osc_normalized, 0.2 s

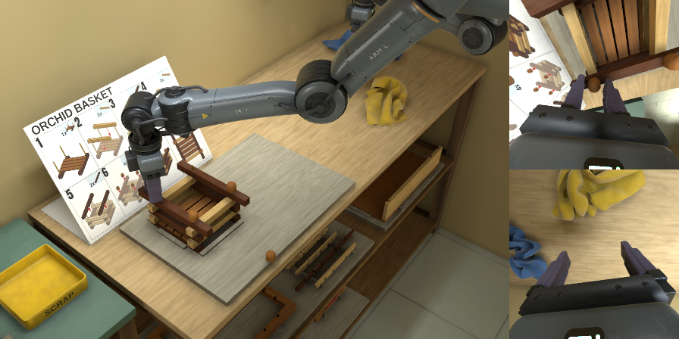R 335 -375 174, 0 0 -100, 0 100 0, 94. L 580 411 120, 0 0 -100, -71 70 0, 36. Base. Camera -20 1189 958, 32 -71 -63, -91 -41 0

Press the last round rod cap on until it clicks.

[0.000, 0.000, 0.000, 0.000, 0.000, 0.000, -1.00, 0.000, 0.000, 0.000, 0.000, 0.000, 0.000, 0.24, 0.000, 0.000, 0.000]
